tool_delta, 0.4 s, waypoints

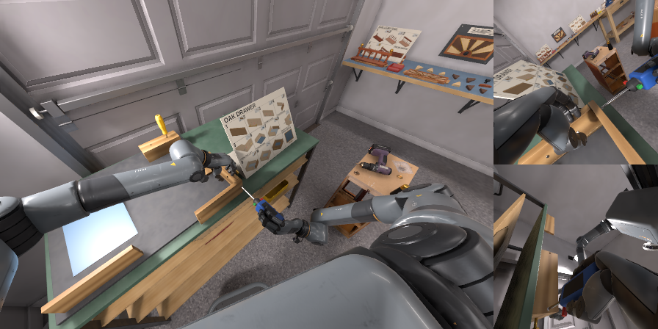R 70 599 286, -70 -9 71, -58 -51 -63, 36, tips 11 19 122, 26 69 125, 6 75 125, -14 64 120. L -85 537 419, 8 100 4, -76 9 -64, 30, tips 17 -24 123, 26 -70 125, 6 -70 124, -15 -70 121. Base. Camera 636, 0 75 66, 100 0 0

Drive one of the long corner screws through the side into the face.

R499498506501500501485t510545483i498474490m500484495r500497499 L502509527494504500505t500500500i500502499m500490505r500500500 B500500500
